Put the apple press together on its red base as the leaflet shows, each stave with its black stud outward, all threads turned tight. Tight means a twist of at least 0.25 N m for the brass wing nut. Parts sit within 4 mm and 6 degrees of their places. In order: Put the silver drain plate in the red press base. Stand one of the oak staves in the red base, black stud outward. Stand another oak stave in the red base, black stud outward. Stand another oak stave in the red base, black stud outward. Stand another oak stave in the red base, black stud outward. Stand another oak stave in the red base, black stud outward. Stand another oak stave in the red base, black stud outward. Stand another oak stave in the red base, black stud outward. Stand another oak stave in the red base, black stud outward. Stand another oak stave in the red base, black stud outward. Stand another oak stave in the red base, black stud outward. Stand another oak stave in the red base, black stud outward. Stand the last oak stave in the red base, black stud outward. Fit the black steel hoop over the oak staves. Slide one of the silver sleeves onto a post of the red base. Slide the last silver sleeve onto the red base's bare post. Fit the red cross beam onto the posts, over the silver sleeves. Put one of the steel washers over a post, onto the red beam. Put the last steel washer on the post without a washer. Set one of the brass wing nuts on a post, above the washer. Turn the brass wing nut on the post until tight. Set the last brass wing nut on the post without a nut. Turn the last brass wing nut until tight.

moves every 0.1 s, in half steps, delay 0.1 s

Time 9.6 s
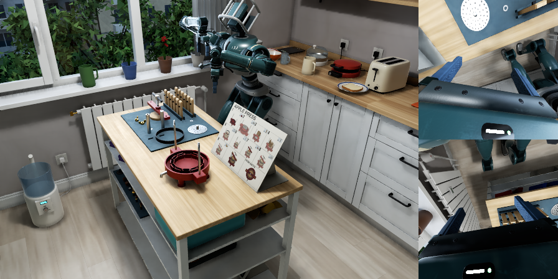C529 R484670858500600500551500414110e452629925 L505686732499600502506498600110e578651724

L499496496
hold
hold
L500500500
R500494500e500494500 L500492500e500492500
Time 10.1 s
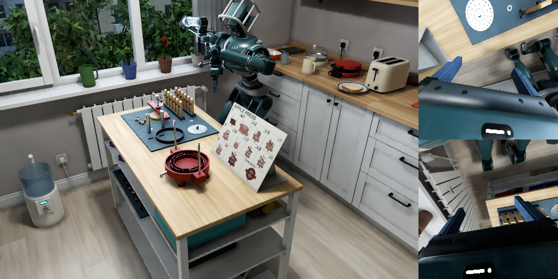C529 R484670858500600500551500414110e452629925 L505686732500600500507500600110e577651725

R500480500e500480500 L500480500e500478500
R500466500e500466500 L500468500e500466500
R500464500e500464500 L500466500e500464500
R500476500e500476500 L500476500e500476500
